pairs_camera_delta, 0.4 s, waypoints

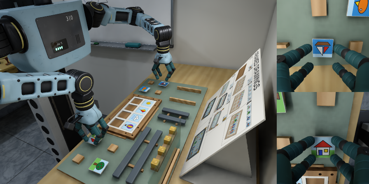R -158 158 651, 9 86 51, -89 -16 42, 26, tips 19 -21 131, 19 21 131, -19 21 131, -19 -21 131. L 132 -83 961, 8 86 51, -85 -20 48, 34, tips 19 25 131, 19 -26 131, -19 -25 131, -19 25 131. Base. Camera 492, -9 -86 -50

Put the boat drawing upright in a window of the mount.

R: position x=+45 y=-56 z=+52 rotation rx=-2.1 ry=-21.1 rz=-12.3 grip=-15 thumb thumb_x=+0 thumb_y=+10 thumb_z=-3 index index_x=+0 index_y=-15 index_z=-5 middle middle_x=+0 middle_y=-16 middle_z=-6 ring ring_x=+0 ring_y=+16 ring_z=-6 | L: position x=+0 y=+0 z=+0 grip=+1 thumb thumb_x=+0 thumb_y=+0 thumb_z=+1 index index_x=+0 index_y=+0 index_z=+0 middle middle_x=+0 middle_y=+0 middle_z=+0 ring ring_x=+0 ring_y=+0 ring_z=+0 | base forward=+0 left=+0 turn_left=+0.0
